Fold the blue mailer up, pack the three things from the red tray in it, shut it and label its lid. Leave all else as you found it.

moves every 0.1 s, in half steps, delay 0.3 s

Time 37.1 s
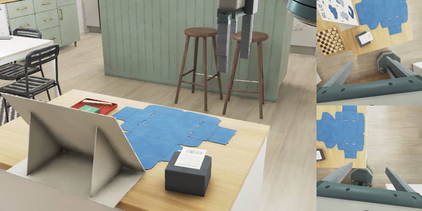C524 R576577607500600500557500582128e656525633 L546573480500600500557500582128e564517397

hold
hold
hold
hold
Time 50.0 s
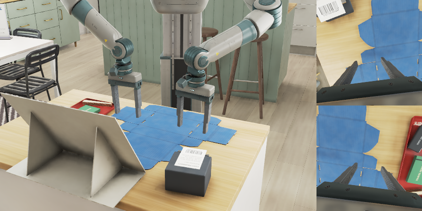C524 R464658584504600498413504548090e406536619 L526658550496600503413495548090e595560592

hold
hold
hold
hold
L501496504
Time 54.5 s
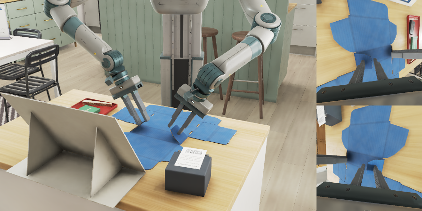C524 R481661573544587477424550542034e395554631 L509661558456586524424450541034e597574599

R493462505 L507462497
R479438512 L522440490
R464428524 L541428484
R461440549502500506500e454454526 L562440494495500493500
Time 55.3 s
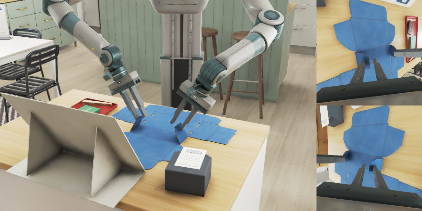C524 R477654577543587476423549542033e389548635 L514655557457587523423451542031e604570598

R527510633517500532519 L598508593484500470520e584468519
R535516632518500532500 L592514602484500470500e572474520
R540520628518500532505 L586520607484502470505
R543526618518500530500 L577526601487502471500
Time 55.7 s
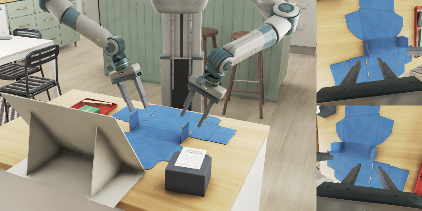C524 R477654595530594483418535545080e389548634 L529654566470594516417466545079e619564601

R542528606514500527500e580540452 L566530595487500473500
R537530586513500523500 L551532579489500476500
R529530566509500518500 L539530562491500482500
R518522542507500512500 L524520540
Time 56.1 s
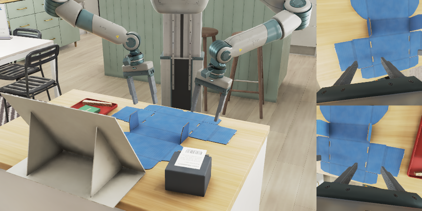C524 R483657614514599492414516547090e399553628 L542657581485599507413484547090e628562605

R509512524 L511510524498500494500
L504502509
hold
hold
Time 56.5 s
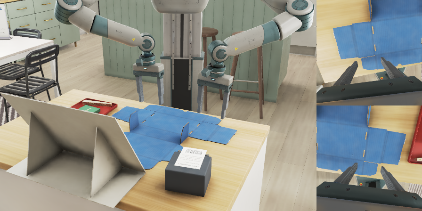C524 R487661624505600497413506548090e407558624 L548661590494600503412494548090e630564606

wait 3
L498500501
hold
hold
L499498503
hold
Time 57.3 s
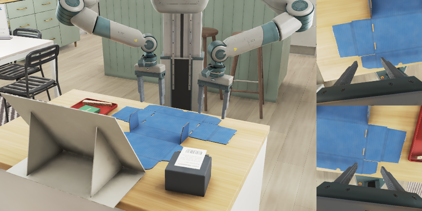C524 R488662625504600498412505548090e408558624 L549662591495600502412495548090e630564606

hold
R501520504 L498518507499500498500
R505540502500498500500 L497536510
R508548503 L496546512
R506542500e517524500 L495540508
R512526498 L488524509
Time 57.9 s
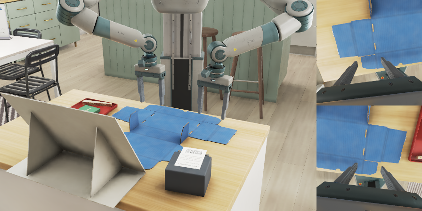C524 R488664625504600498412505548090e409560624 L548664592496600502412495548090e629566606

R515512494 L485512510
R515504494 L483502511
R517502494 L483500511500502500500
R515498494 L488498509
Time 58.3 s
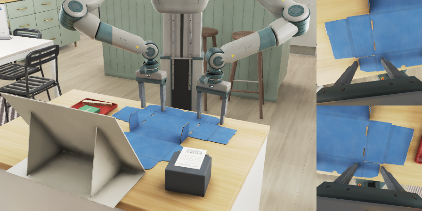C524 R489669624504600498412504547091e411563624 L548669592496600502412496548091e627569607

R511494496 L492492507
R511486496 L492484507
R511476496 L492476507
R511466496496500495500 L488468509502500506500e506482493
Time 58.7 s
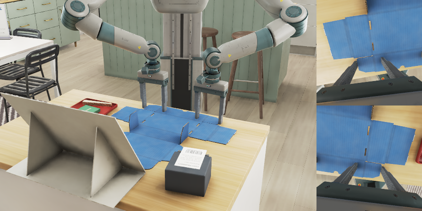C524 R490669624503600499412503547091e413563623 L546669593498600501412497548092e625569606

R513460495495500491500 L485462512505500509500
R515454494492500484500 L483454513508500516500
R518450491486500475492e450478521 L481450512514500525492
R520448490482500468500e433486536 L480450514518500532500
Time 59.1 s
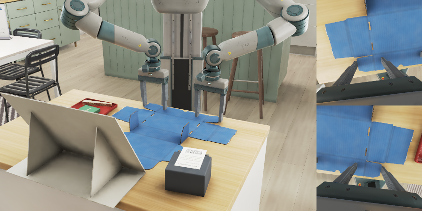C524 R491665624503600498412504548092e412561622 L546665593497600502412497548092e626567606

R522452490479500461480e421494551 L478452515521500537481
R525460488477500457500 L471462520522500541500
R532470483477500455466 L464474522523500545484
R545484477477500455500 L459490526523500545500
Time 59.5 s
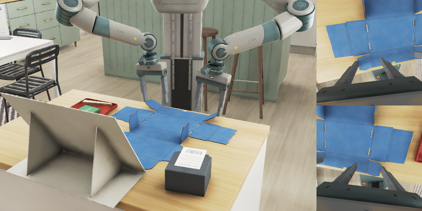C524 R492658623516598491414518547092e404558626 L545657594485598509413483547074e633563608

R549508473478500459484 L457510527525500542484
R551526472483500466500 L455530528519500533500
R546546474489500476491 L458546525513500523492
R537566479 L462564523
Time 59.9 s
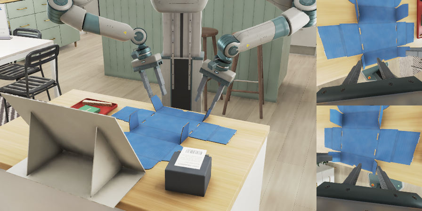C524 R496651621535592480419540543043e394560635 L539651597465592519419461544042e639563612

R538556481e530548501 L461556521
R528544489e529534498 L471544520
R520544497e526530496 L480544520
R513534499e519524499 L488534513
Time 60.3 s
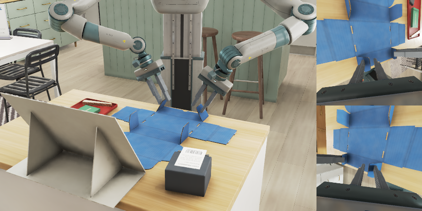C524 R503659616543587477423549541034e395569638 L533659599457587524424451542034e636570613

R506518498e510510498 L495518504500500500497
R498488501e497492497 L502488499
R491464505e486476497 L507462497
R475440514e468462506 L522438490
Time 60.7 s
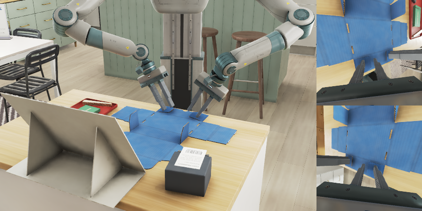C524 R506664615544587476424550541034e398573638 L531665602456587524424450542031e634574614

R459428522e453446511 L536428478499500498500
R437436520503500507500 L546436459495500491500
R417452512508500516500 L551450438492500484500
R392470498514500527500 L556470410486500475500e487450466
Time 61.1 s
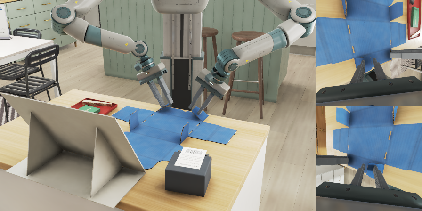C524 R503658616544587476424550541034e394568639 L534658600457587524424451542031e637569614

R374486488519500533521 L558486388483500468523
R359504485523500538500e481400479 L560504372479500463500
R355518485523500538537e490412480 L562516370479500461539
R365530487521500537500 L560530381479500461500
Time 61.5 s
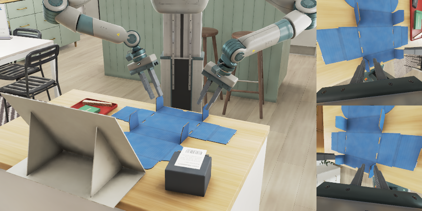C524 R488652617534592481419539544042e388556639 L542652588466592519419461544039e638562610

R377540491520500535511e502468489 L556538395480500465512
R403546498516500530500 L549546421482500470500
R429544504514500525500 L541544444484500476500
R458532507508500516500 L529534470
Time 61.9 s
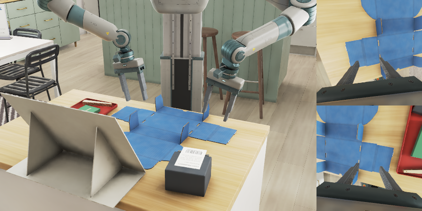C524 R467656615515598492413518547090e386545637 L551656569485599509414483547090e630558604

L516518485495500491500
R493506505 L507506495
hold
hold
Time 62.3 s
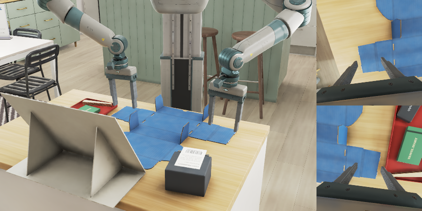C524 R458662615505600498412506548090e387546636 L556662561496600503413495548090e625560602

hold
R503520501 L497520503
R504538500501502502500 L494538507
R506548500 L493548509
R507542497 L492542507
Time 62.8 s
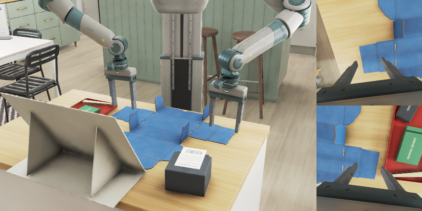C524 R457662615504600498412505547090e388546636 L557662561496600502412496548090e625560602

R510526498 L490526508
R513512495 L486512509498500501500
R515504494 L485504510
R519502493 L483502513
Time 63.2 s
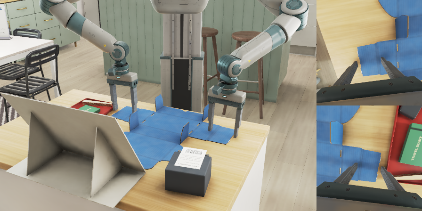C524 R458669615504600498412504548090e390551634 L556669562496600503412495548090e622564602

R515498494 L486498509
R509494496 L490494508501500502500
R506490500500500500500 L492488507500500500500
R506484500501500504500 L490484508497500497500
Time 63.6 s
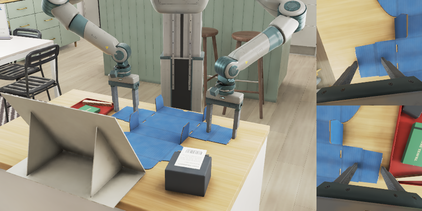C524 R460669614503600499412503548091e392552633 L554669562497600501412497548091e621565602

R508478499504500511500e533482468 L490478508494500489500e479484484
R510478498509500518500 L490478508489500483500
R511476496511500524500 L488478507487500477500
R512478493514500525500 L486480509486500475500
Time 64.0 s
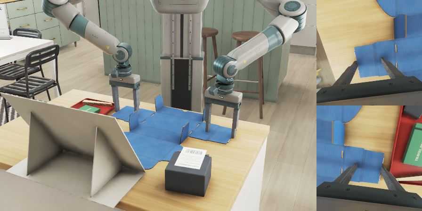C524 R460668614501600500412501548092e393551631 L554668563499600500412499548092e621564601

R516476492513498523500 L483478511489500476500
R514476492510498520500 L483478511490502480500
R504484499502500506500 L495484504498502494500
R489494506494500489500 L509494496506502511500
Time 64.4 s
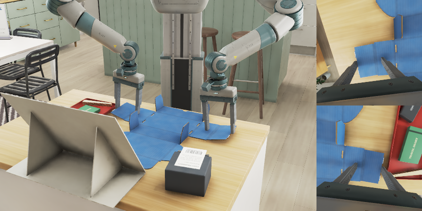C524 R461665614490599506413488548092e401549625 L553665563510599494413512547092e617561599

R477504513486500473500 L522504491514500527500
R474508516480500465500e399504577 L525508488518500536500
R479508517482500470500e418502566 L520506490515500528500
Re453500539 L513502495509500518500
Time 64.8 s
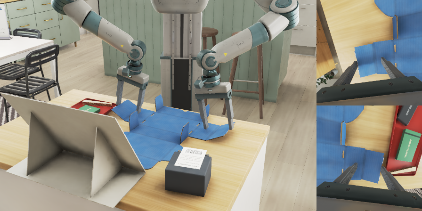C524 R461663613483598509414481547091e405547622 L553663563517598491414519547091e613560597

L504500499
hold
hold
hold
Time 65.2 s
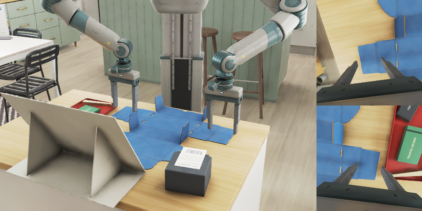C524 R458664615499600500412499548090e391547632 L556664562501600500412501548090e622561601

R501508502499500496500 L499508503502500506500
R502518499497500493500 L497518503504500509500
R504528499497500493500 L496528501504500509500
R507528497 L495530504
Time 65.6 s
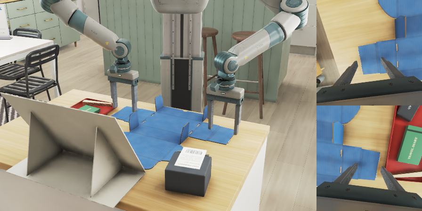C524 R458665615500600500412500548090e391547632 L556665561500600500412500548090e623561601

R509520496 L491522505
R515510494 L488510509
R514502492 L486502509
R518500491 L483502511
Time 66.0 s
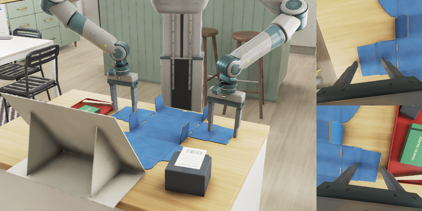C524 R458668615503600499412503548090e390550634 L556668561496600502412496548090e623564602

R513498495 L485498510e490498495
R509494496 L488494509
R506488500500500500500 L490488508500500500500
R506480500501500504500 L490480508499500496500
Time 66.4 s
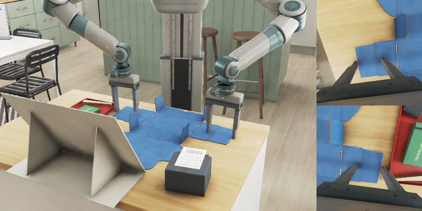C524 R460669614503600499412503548091e392551633 L554669562497600501412497548091e621564602

R508476499506500511500 L489476506494500489500
R511474496508500516500 L488476507490500485500
R513474495510500520500 L486476509488500481500
R514476492510500522500 L485476510488500479500
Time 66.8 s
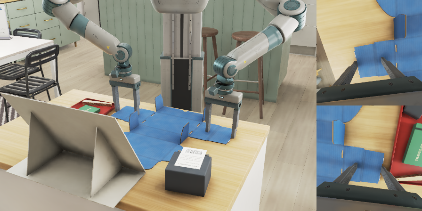C524 R460668614502600499412502548092e393551632 L554668562498600501412498548092e621563601

R518476491512500521500 L481476512488500479500
R518476491510500522500e569484450 L481478512490500480500
R516482492508500514500 L483484511492502486500
R513488495 L486490509
